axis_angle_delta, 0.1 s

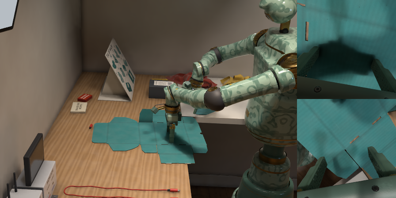R 410 -151 88, 26 8 -96, 91 -35 22, 80. L 490 9 15, 0 0 -100, 9 -100 0, 100. Base. Camera 566 1711 874, 2 -93 -37, -100 -4 4

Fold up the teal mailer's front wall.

right position: -1.8 0.8 -0.5; rotation: -0.38 -0.07 0.92 18.0; gripper: 8.8
left position: 0.0 0.1 -1.2; rotation: 0.91 0.34 -0.24 1.0; gripper: 10.1
base: 0.0 0.0 0.0
